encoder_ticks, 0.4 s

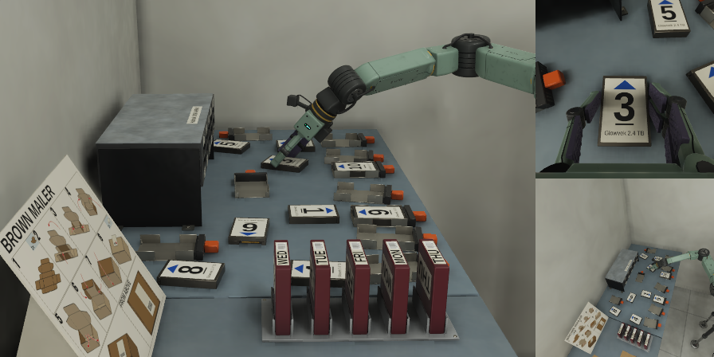R joints 57 94 -96 103 -123 62 64, 883 -69 26, 63 -8 -77, -12 -99 0, 69. Torso joints 618. Base. Camera 498 1612 549, 23 -92 -32, -97 -24 0
2693,3117,953,3219,648,2750,2779,69,618,0,0,2048

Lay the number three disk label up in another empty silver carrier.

2700,3136,975,3224,677,2762,2766,60,618,0,0,2048
